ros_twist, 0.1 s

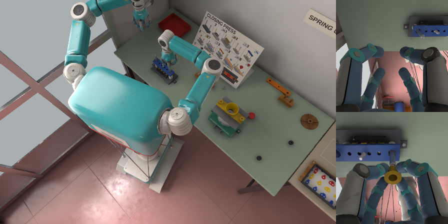R 432 -23 169, 1 -1 -100, -90 -44 0, 20, tips 0 -15 123, 17 0 123, 0 18 124, -16 0 123. L 523 187 304, 0 0 -100, 43 -90 0, 36, tips 0 25 123, 25 0 123, 0 -25 123, -24 0 123. Base. Camera -244 -427 1258, 33 23 -92, 45 -89 -6

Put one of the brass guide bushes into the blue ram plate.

right_twist: {linear: {x: 0.000, y: -0.001, z: -0.022}, angular: {x: 0.00, y: 0.00, z: 0.00}}
right_gripper: {position: 0.005}
right_thumb: {thumb_x: 0.000, thumb_y: 0.000, thumb_z: 0.000}
right_index: {index_x: 0.000, index_y: 0.000, index_z: 0.000}
right_middle: {middle_x: 0.000, middle_y: 0.000, middle_z: 0.000}
right_ring: {ring_x: 0.000, ring_y: 0.000, ring_z: 0.000}
left_twist: {linear: {x: 0.000, y: 0.000, z: 0.000}, angular: {x: 0.00, y: 0.00, z: 0.00}}
left_gripper: {position: 0.036}
left_thumb: {thumb_x: 0.000, thumb_y: 0.000, thumb_z: 0.000}
left_index: {index_x: 0.000, index_y: 0.000, index_z: 0.000}
left_middle: {middle_x: 0.000, middle_y: 0.000, middle_z: 0.000}
left_ring: {ring_x: 0.000, ring_y: 0.000, ring_z: 0.000}
cmd_vel: {linear: {x: 0.000, y: 0.000}, angular: {z: 0.00}}
